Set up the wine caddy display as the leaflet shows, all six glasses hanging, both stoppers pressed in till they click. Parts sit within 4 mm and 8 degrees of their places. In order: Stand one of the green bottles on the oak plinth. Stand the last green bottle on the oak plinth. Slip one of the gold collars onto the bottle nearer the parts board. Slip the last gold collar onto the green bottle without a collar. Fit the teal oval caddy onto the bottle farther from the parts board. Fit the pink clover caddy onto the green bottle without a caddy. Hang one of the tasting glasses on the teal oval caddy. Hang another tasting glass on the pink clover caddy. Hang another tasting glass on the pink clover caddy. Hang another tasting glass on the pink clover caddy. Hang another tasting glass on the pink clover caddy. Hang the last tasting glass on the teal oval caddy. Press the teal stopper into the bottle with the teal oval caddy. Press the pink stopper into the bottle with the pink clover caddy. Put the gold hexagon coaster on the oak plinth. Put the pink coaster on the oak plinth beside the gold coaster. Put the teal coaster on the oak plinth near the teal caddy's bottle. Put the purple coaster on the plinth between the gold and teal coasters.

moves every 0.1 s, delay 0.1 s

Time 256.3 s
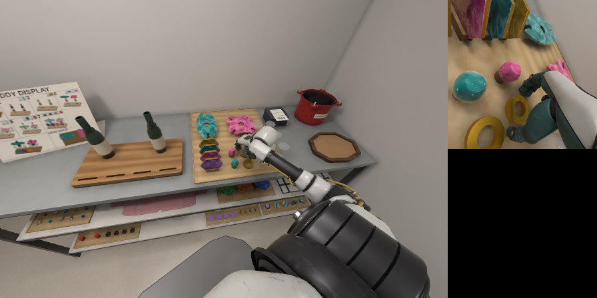C547 R532650383514598511437500578066t515507624i524587625m506587626r490540566l479539559e586607293 E465545

Rt500513500m500488500
Rt500511500i500488500m500488500
Rt500502500i499500500m500498499
Rt500509499i499498500m500496498r500500498l500501498
Rt501517497i499496499m500494497r500500497l501500497
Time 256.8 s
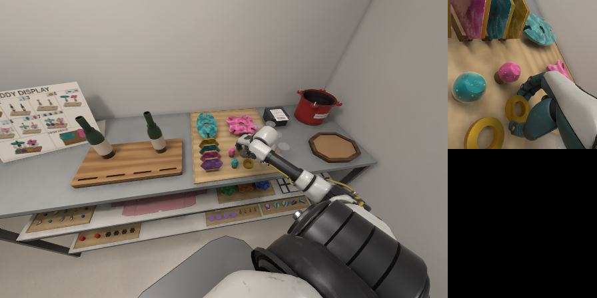C547 R532650383513598511437500578046t515515625i524577626m506577626r490540566l479539559e587607293 E465545

Ri500494499l501500497
Rt501518497i499491499m500490498r500500497l501501498
Rm500489498r500500497l501500498
Ri499491499l500500498
Rr500500497l500500498
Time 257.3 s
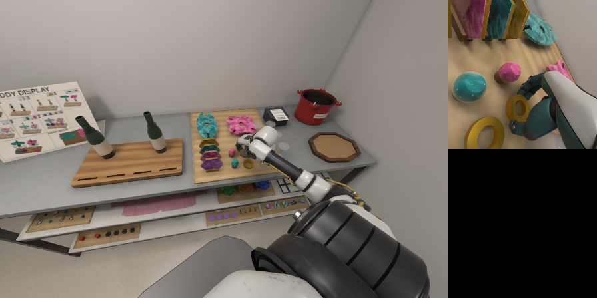C547 R532650383513598511437500578045t515518624i524577625m506578625r490540561l479540555e587606293 E465545

hold
Rr500501497l500501498
R500493499
R500481499
R495467500500499500500r500501499l500501499
R489458500500497500500
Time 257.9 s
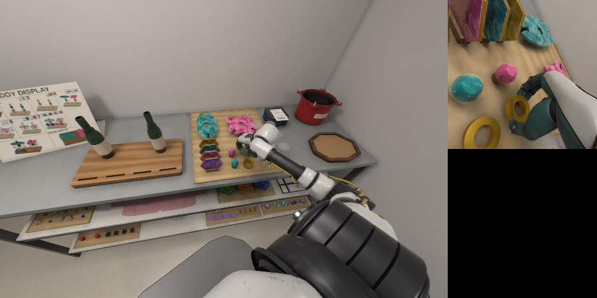C547 R532646382514598511437500578045t515517624i524577625m507577626r490541557l479541552e588604294 E465545

R478455500500494500500
R466457500500490500500r499501499l500501499
R456462500500488500500
R451465500500489500500
R449466500500491500500
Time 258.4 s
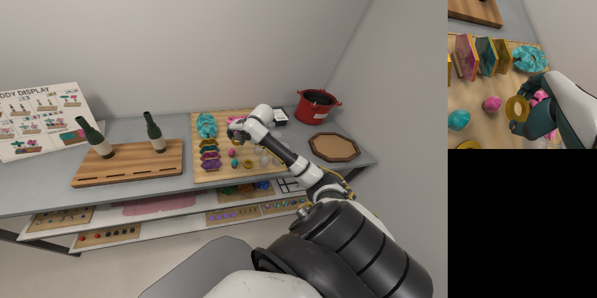C547 R517627383512598513427500568045t515517624i524577625m507577626r490542556l478542551e581605303 E465545

R448468500500492500500
R448468499500493500500
R448468499500493500500
R449468499500493499500
R449469499500492499500
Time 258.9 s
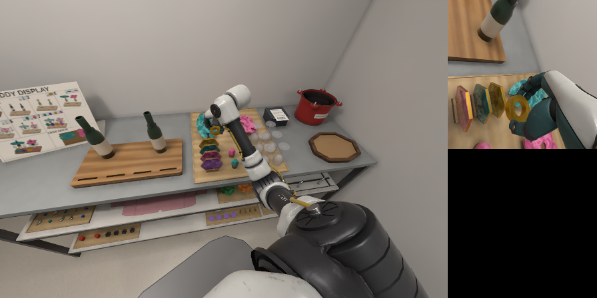C547 R492611384510599514418500558045t515517624i524577625m507577626r490542556l478542551e540615311 E465545

R448469499500491500500
R449470499500490500500
R449470499501489500500
R448470499501488500500
R447470499500487500500
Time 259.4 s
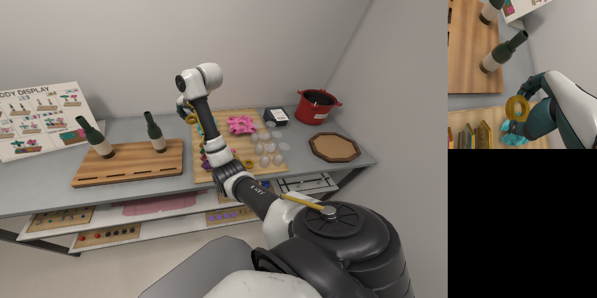C547 R467597384508598515410501543045t515517624i524577625m507577626r490542556l478542551e508605315 E465545

R447472499500487500500
R447476499501488501500
R447481499501489501500
R449488499500491501500
R454496500500494500500
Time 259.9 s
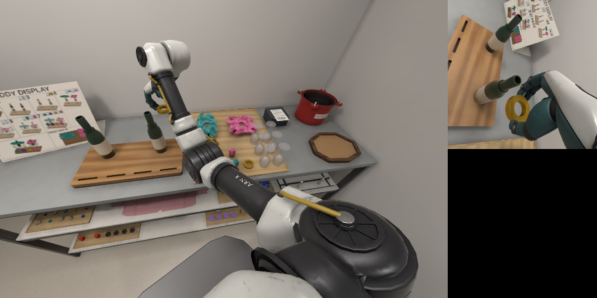C547 R438586385504599516402501522045t515517624i524577625m507577626r490542556l478542551e486583316 E465545

R463502500
R471504500501499501500
R481503500
R491501499
R498498499
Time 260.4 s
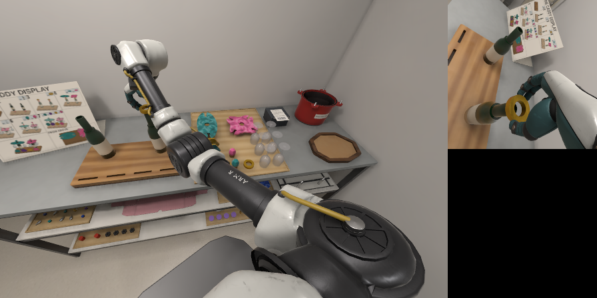C547 R425588386504599517402501519045t515517624i524577625m507577626r490542556l478542551e481576315 E465545

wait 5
R500498498
hold
hold
R500499497
R500502497
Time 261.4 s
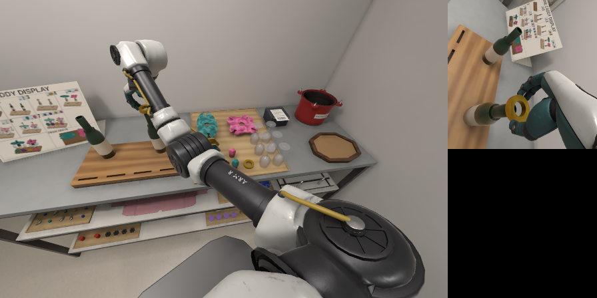C547 R425587386503599517402500519045t515517624i524577625m507577626r490542556l478542551e481576315 E465545

R500504497
R500504497499499499500
R500504497
R500504498
R500505498
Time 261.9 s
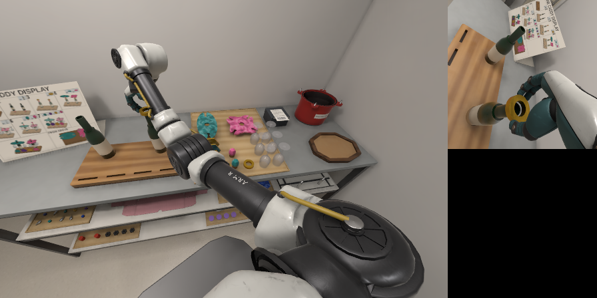C547 R425590385504599516402501518045t515517624i524577625m507577626r490542556l478542551e481578314 E465545

R500504498t502518497m499490498r500501500
R500503498
hold
hold
hold
R500507498
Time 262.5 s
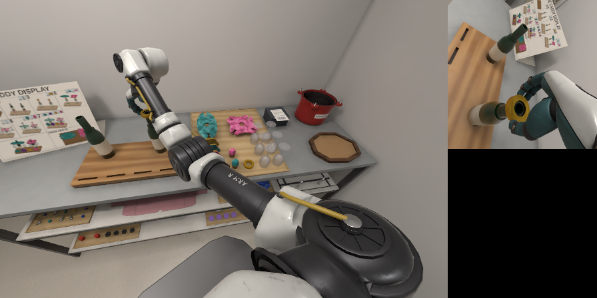C547 R425592385504599516402501518045t516517624i524577625m506577626r490543556l478542551e482579314 E465545

R500517499
R500524499
R500524499501501501500
R501521498
R500515498
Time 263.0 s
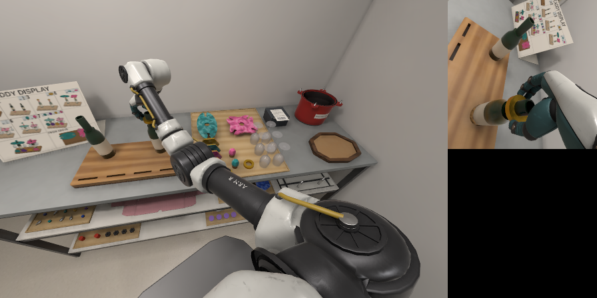C547 R425601385504599516402501519045t516517625i524577625m506577626r490543556l478542551e483584312 E465545

R500507498
Rt500518497i500492499m500491498
hold
hold
Rt499514497i499494499m500493498
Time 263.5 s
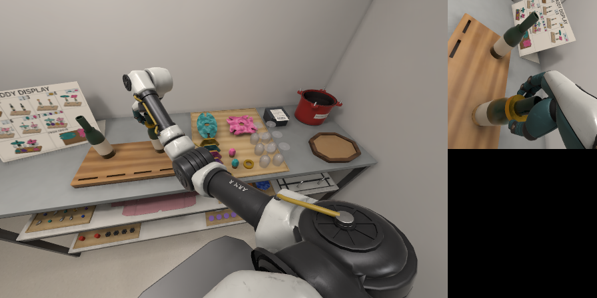C547 R425605385503599517402500519045t516517625i524577625m506577626r490543556l478542551e483587312 E465545

Rt500505500i500498500m500498500
Rt500499500i500501500m500501500
Rt500497500i500503500m500503500
Rt500495500i500505500m500505500
Rt499491500i499509500m500508500r500498503l501498503
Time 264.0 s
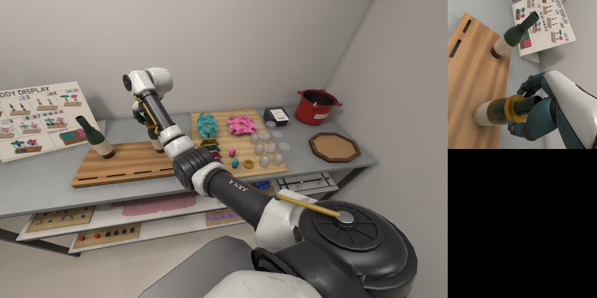C547 R425605385503599516402500519051t516514625i524580625m506580626r490543556l478542551e483587311 E465545

Rt499493500i499506500m500506500r500497504l501497504
Rt499497500i500503500r500500505l500499504
Rr500500503l500499502
Ri500499500m500500499r500500502l500500502
Rr500500502
Rr500500503l500500502
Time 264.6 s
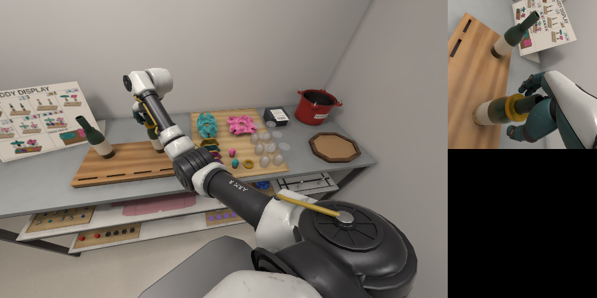C547 R425605385503599516402500519062t515508625i524585625m506586625r490541562l478540556e483587311 E465545

Rr500500503
Rr500500504l501500502
R499493499t500498500i500502500m500502501r500499504
R499484499r500499504
R500473499m500501500l500500501
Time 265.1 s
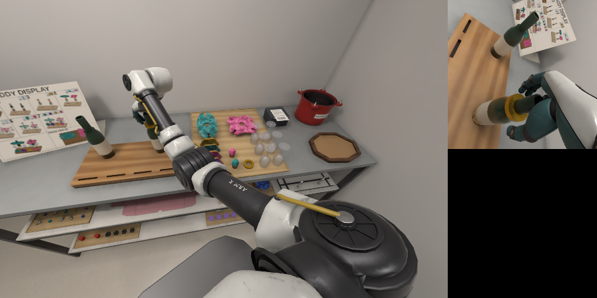C547 R425603385503599516402500519065t515507625i524587625m506587626r490540568l479540559e483586312 E465545

R500464498r500500501l500499501
R505461498500501500500r500500499
R512465498500503500500r500500498
R523473498500507500500
R535480498500512500500r500500498
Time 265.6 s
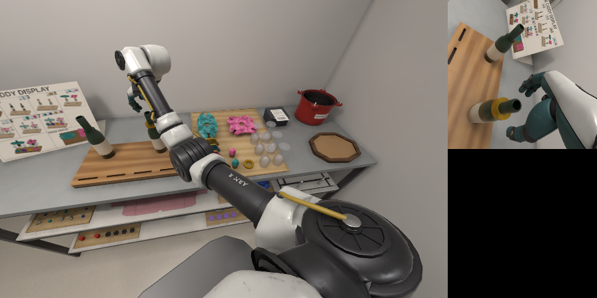C547 R430587385504599516403500523066t515506625i524587625m506587625r490540567l478539559e483580315 E465545

R545491497500516500500
R551502495500518500500
R553512493499519499500
R551518492499519499500
R550523491500519499500
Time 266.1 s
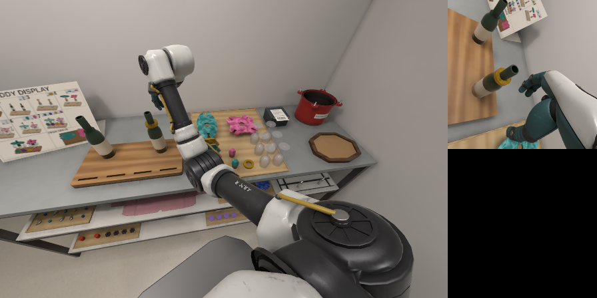C547 R452588383508599515412500548066t515506625i524587625m506587625r490540566l478539559e489592314 E465545

R549526490500519499500
R549528489500518499500
R548528489500518499500
R547528489500518499500
R547528490499518500500
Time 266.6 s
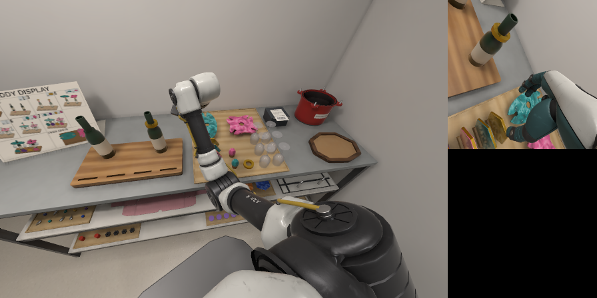C547 R476602378512599512432500573066t515506625i524587625m506587625r490540566l478539559e503610307 E465545

R547528490499517500500
R548529489500516499500
R547528489500515499500
R547528489500515500500
R546528489500516500500
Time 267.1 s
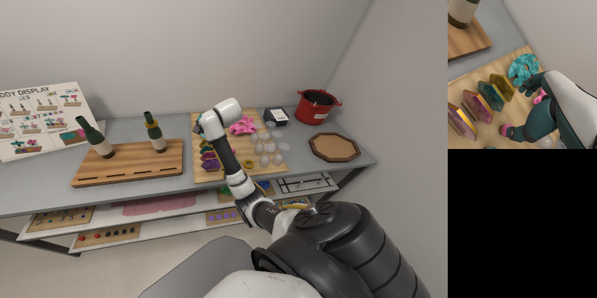C547 R500617373515599507455500589066t515506625i524587625m506587625r490540566l478539559e527623300 E465545

R547529489500517499500
R545528489500517499500
R544528489500517500500
R540526490500516500500
R535523492500515500500
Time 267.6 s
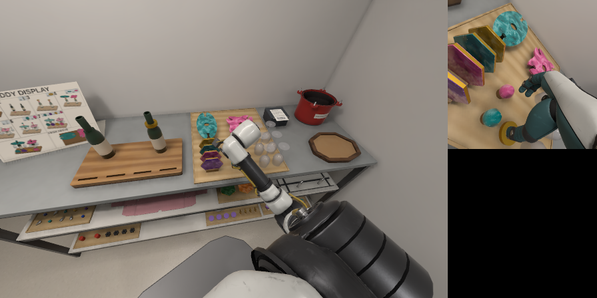C547 R523632368517599503483500599066t515506625i524587625m506587625r490540566l478539559e559625290 E465545

R528519493500513500500
R522515494500510499500
R515509496500507499500
hold
R501500499
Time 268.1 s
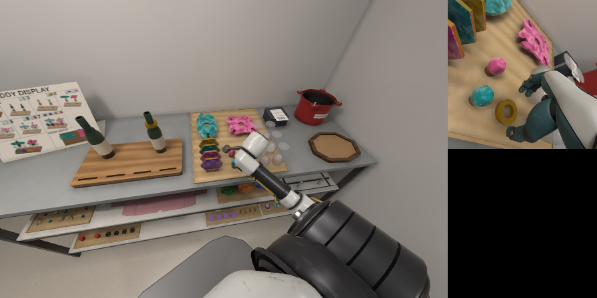C547 R534640365517599500501500600066t515506625i524587625m506587625r490540566l478539559e576619284 E465545

hold
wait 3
R499499500
R498499500
hold
hold
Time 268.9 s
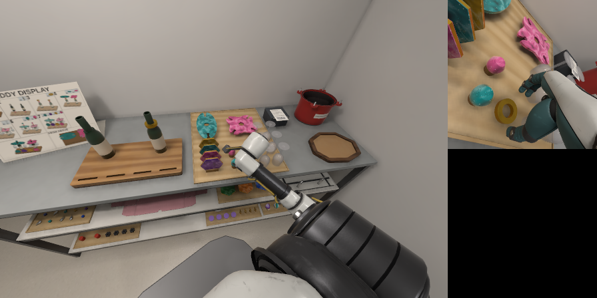C547 R534640365517598500501500600066t515506625i524587625m506587625r490540566l478539559e576619284 E465545

hold
R500506500
R500513500
R500518500
R500518500
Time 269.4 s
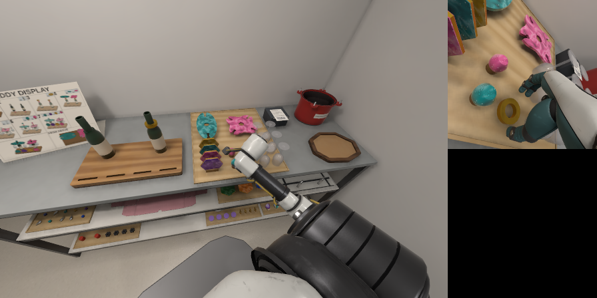C547 R534644366517598500501500600066t515506625i524587625m506587625r490540566l478539559e575620283 E465545

R500516500
R499512499
R499506499
hold
hold
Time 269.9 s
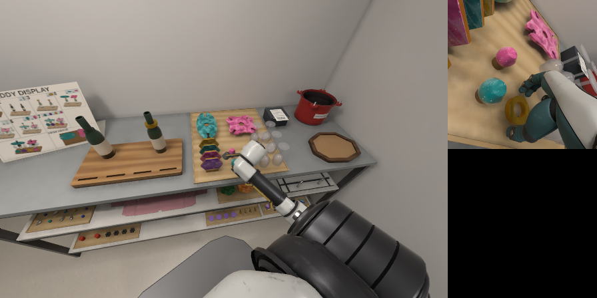C547 R535650366517598500501500600066t515506625i523587625m506587625r490540566l478539559e573623279 E465545

Rt500510500i500488500m500488500
hold
Rt500510500m500488500
Rt500509500i500490500m500495500
Rt500498500i500495500m500501500
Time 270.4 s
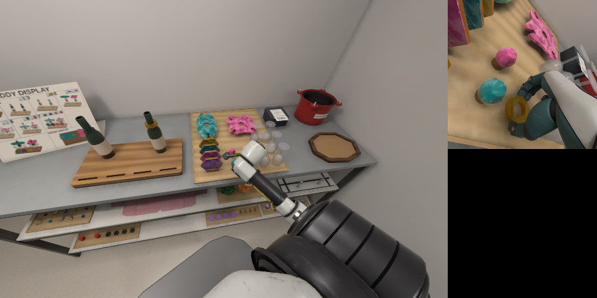C547 R535650366517598500501500600048t515515625i523578626m506576626r490540566l478539559e573623279 E465545

Ri500498500
Rt500505499i500497499m500495499
Rt500514498i500493499m500491498r500500497l501501498
Rt501519497i499490499m500490498
Ri499491499r500500497l501501497
Rt501518497i499489498m500489497r500500497
Rr500500497l500500498
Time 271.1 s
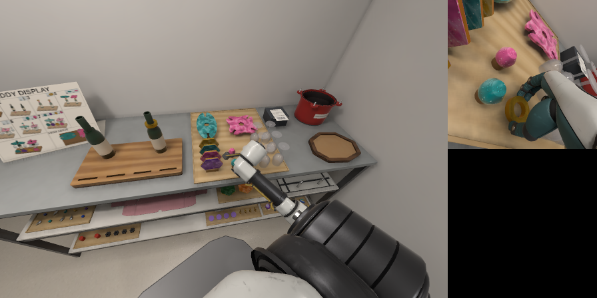C547 R535650366517599500501500600044t516516625i524574625m506575625r490540562l479540556e573623279 E465545

Rr500500497l500500498
Ri499490498r500500497l500500498
hold
R499498499r500501497l500501498
R499488499
R498476500
R491464502500497500500r500501499l500501498
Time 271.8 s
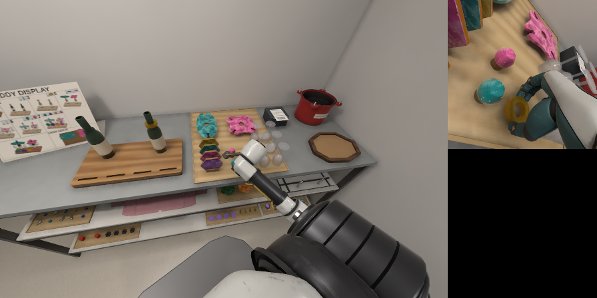C547 R535646366517598500501500600044t516515625i524574625m506575625r490541557l478541552e574622281 E465545

R483460504500494500500
R472458507500491500500
R463460510500488500500r499502499
R455463512500486500500
R452465513500485500500
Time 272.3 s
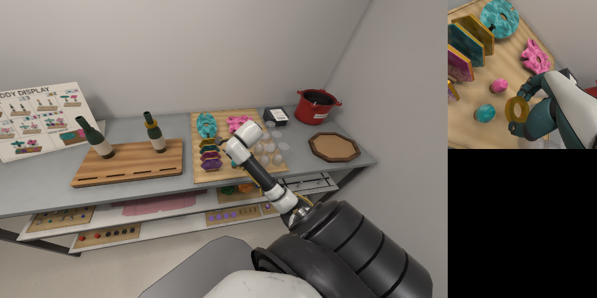C547 R523629369517599502487500599044t516515625i524574625m506575625r490542556l478542551e563623290 E465545

R451466513500486500500
R451466513500486500500
R451467513500488500500
R451466513501488500500
R451466512501486500500
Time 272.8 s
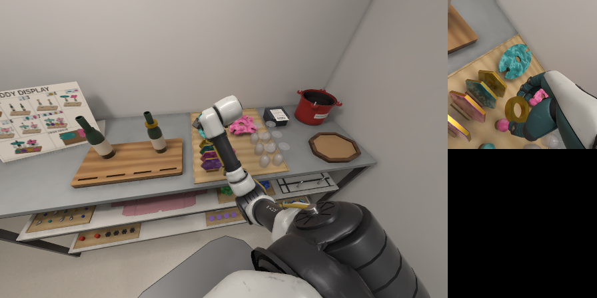C547 R499613377516599506465500593044t516515625i524574625m506575625r490543556l478542551e527622301 E465545

R451465512501484500500
R452465512500482500500
R453465511500482500500
R454465511500482500500
R456465510501484501500
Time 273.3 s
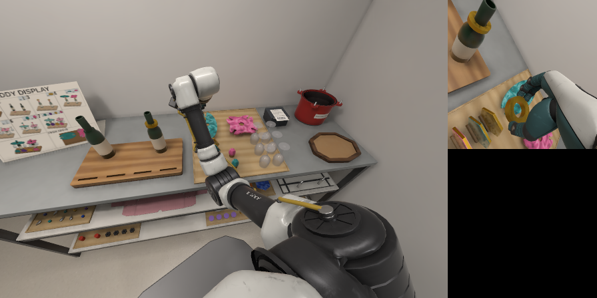C547 R475597384514598510439501579044t516515625i524574625m506575625r490543556l478542551e503608310 E465545

R461467508501489501500
R466471507501493501500
R473476505
R480482504500498500500
R489489501
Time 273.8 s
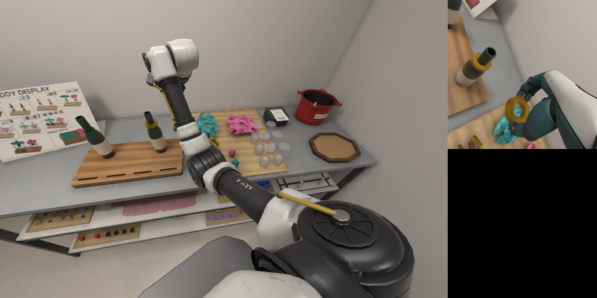C547 R457583389512598512428501569044t516515625i524574625m506575625r490543556l478542551e490589316 E465545

R496494500
hold
hold
R500498498
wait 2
R500498497
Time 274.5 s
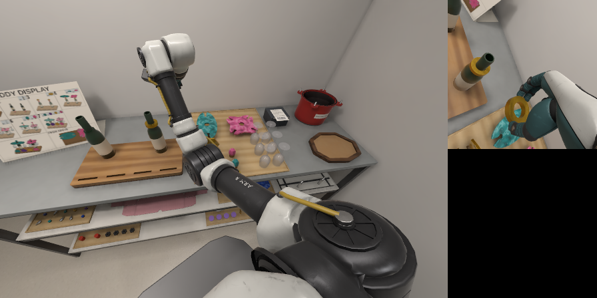C547 R456582389512598512428500569044t516515625i524574625m506575625r490543556l478542551e489588316 E465545

hold
hold
hold
B500500501
B504499508
B510498522
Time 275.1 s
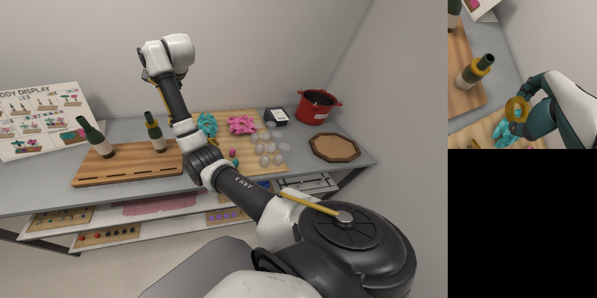C547 R457582389512599512428500569044t516515625i524574625m506575625r490543556l478542551e489588316 E465545

B517497538
B523496551
B528495561
B531495567
B532495571
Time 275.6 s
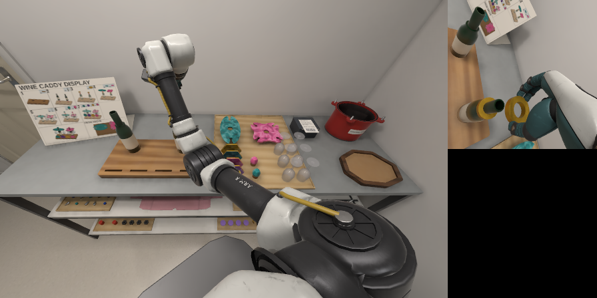C547 R456582389512599512428500569044t516515625i524574625m506575625r490543556l478542551e492588315 E465545

B531496569
B529496563
B524496553
B518497540
B511498525
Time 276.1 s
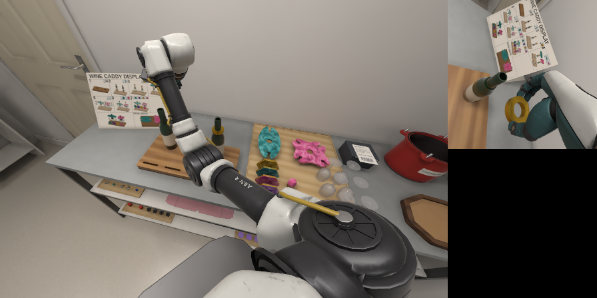C548 R457582388512598512428501569044t516515625i524574625m506575625r490543556l478542551e491588314 E465545

hold
hold
hold
hold
hold
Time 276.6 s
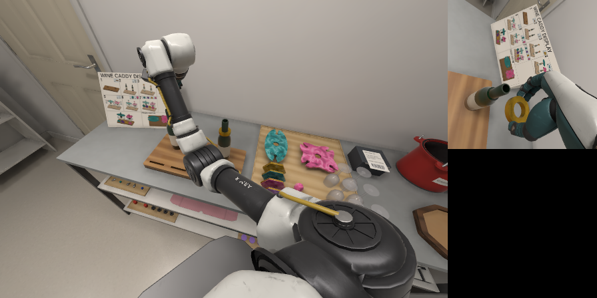C547 R457581389512598512428500569044t516515625i524574625m506575625r490543556l478542551e489588316 E465545

hold
R500498499
hold
hold
hold
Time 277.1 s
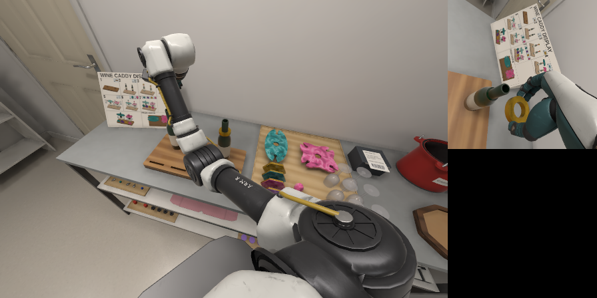C547 R457582389512599512428500569044t516515625i524574625m506575625r490543556l478542551e489588316 E465545

hold
R491502500500501500500
R482506502500502500500
R475508503
R474509504500501501500
R478508503500502501500
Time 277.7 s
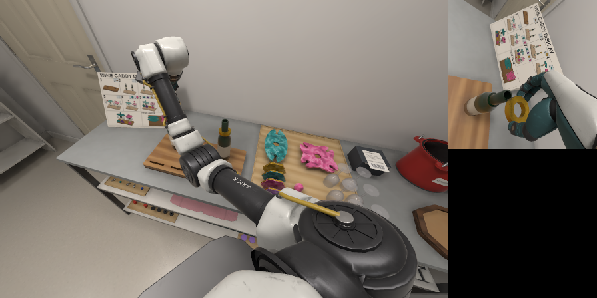C547 R450585390512599512429501570044t516515625i524574625m506575625r490543556l478542551e485586314 E465545

R484505502
R491501500
R497499499500501500500
hold
hold
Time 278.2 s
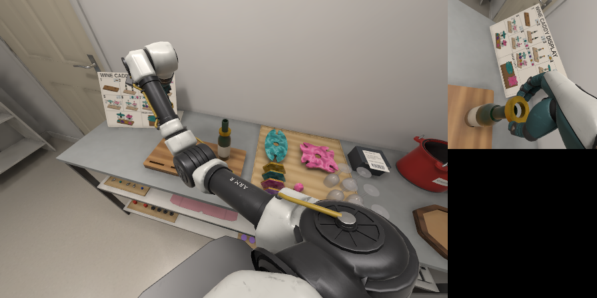C547 R444587392512599511430501572044t516515625i524574625m506575625r490543556l478542551e484585313 E465545

hold
R500500499
R500502499
R500504499501500500500
R500504499
R500504499
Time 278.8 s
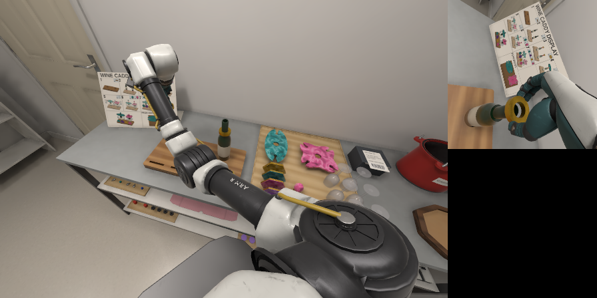C547 R444589392512599511431500572044t516515625i524574625m506575625r490543556l478542551e484586313 E465545

R500504499
R500504498
R499504498
R499503498
hold
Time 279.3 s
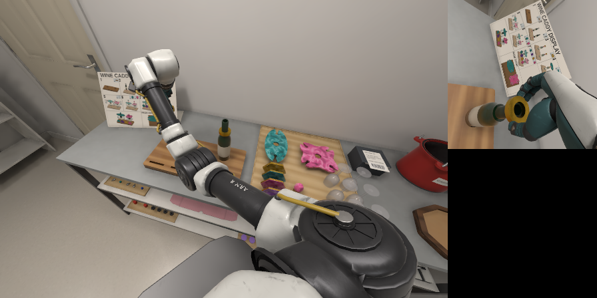C547 R444592392512599511431500572044t516515625i524574625m506575625r490543556l478542551e484588312 E465545

R500499498
hold
hold
R500507499
R500517499
R500524499
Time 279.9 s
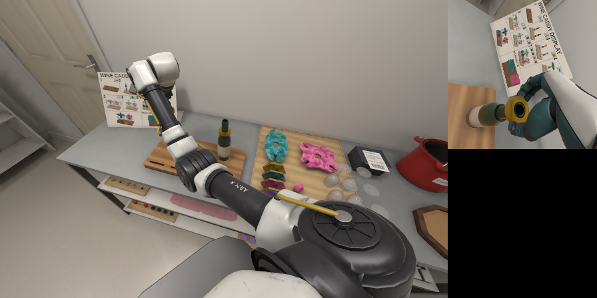C547 R444594392512599511431500572044t516515625i524574625m506575625r490543556l478542551e485589312 E465545

R500524499500500501500
R500520498t500518497i499492499
R500515498
R500508498
hold
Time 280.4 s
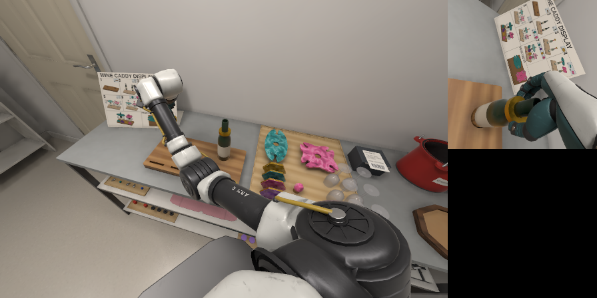C547 R444605392511599511431499572044t516515625i524574625m507575625r489543555l478542551e487595309 E465545

hold
hold
R500498499500500500500
hold
hold
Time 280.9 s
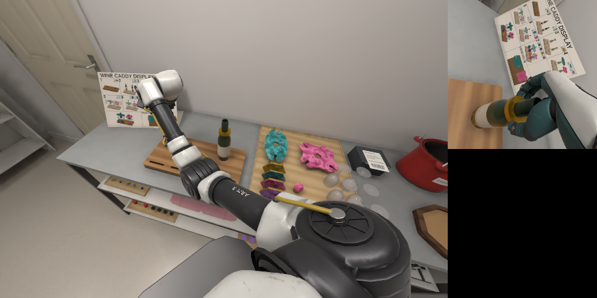C547 R444605392511599511431499572044t516515625i524574626m507575625r489543556l478542551e487595309 E465545

hold
Rt499516498i499492499m499491498
Rt500507499i500497499m500496499
Rt500499500i500501500m500501500
Rt500497500i500503500m500503500
Rt500496500i500505500m500505500
Rt499492500i500511500m500510500r500498504l500499503
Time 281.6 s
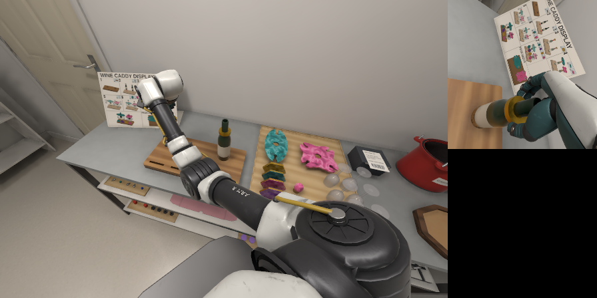C547 R444605392511599511431499572049t516513625i524576626m506577625r489543556l478542551e487595309 E465545

Rt499495500i500509500m500508500r500499503
Rt499498500i500505500r500498507l501498506
Rm500501500l501499503
Rr500500504l500500503
Rr501500502l500500502
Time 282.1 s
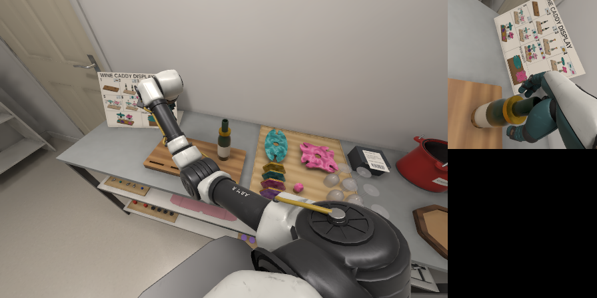C547 R444605392511599511431499572063t515508625i524586626m506585625r490541563l478540557e487595309 E465545

Rr501500503
hold
Rr500500503l501500501
R499495498r500500503l501499502
R499485498l501500501
R499474499l500500501
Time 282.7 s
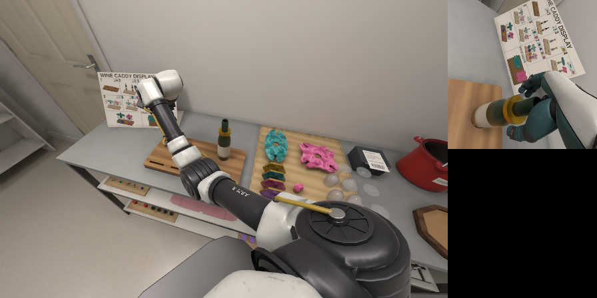C547 R444604392511599511431500572063t515508625i524586626m506585625r490540568l479539559e487595309 E465545

R501467499r499500499
R505469500500500499500
R515474504r500500498
R526480508498499500500
R538489510497498501500
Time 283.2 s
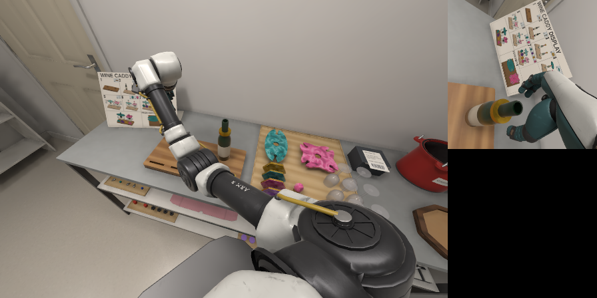C547 R448591394511599511431500572063t515508625i524586626m506585625r490540567l479539560e488588315 E465545

R546497509496496501500
R551507505495494500500
R553514502495492500500
R554518500496491500500
R553520499497491501500
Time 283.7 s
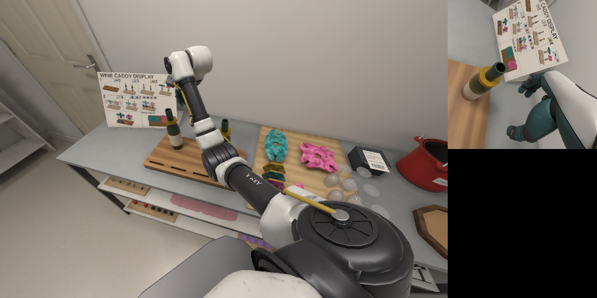C547 R469593397510599505425504566063t515508625i524586626m506585625r490540566l479539560e503593322 E465545

R552520498497491500500
R553520498497492500500
R552520498497492500500
R553520499497493500500
R552520499498493500500
